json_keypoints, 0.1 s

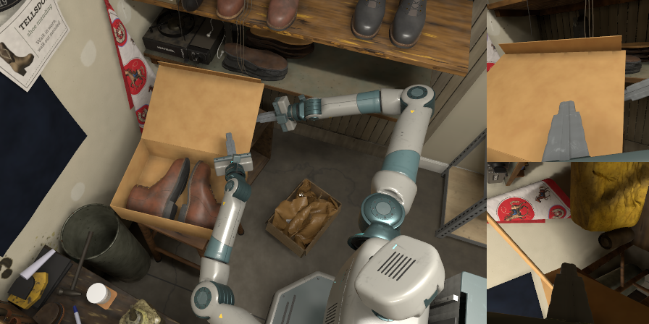R 564 -608 848, 87 12 -48, -49 31 -81, 0. L 608 -462 905, 46 -85 -24, -88 -48 3, 0. Camera 290 192 2000, 18 -46 -87, -94 -34 -2
{"right": {"points": [459.9, -623.1, 905.1, 569.1, -611.5, 855.8, 559.3, -605.4, 839.5]}, "left": {"points": [553.0, -359.6, 934.0, 599.5, -467.0, 905.6, 617.0, -457.4, 905.0]}}

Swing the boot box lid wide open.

{"right": {"points": [460.0, -629.8, 882.4, 569.3, -618.4, 833.0, 559.3, -612.2, 816.6]}, "left": {"points": [541.3, -313.4, 953.2, 594.8, -411.9, 909.2, 611.1, -400.4, 907.8]}}
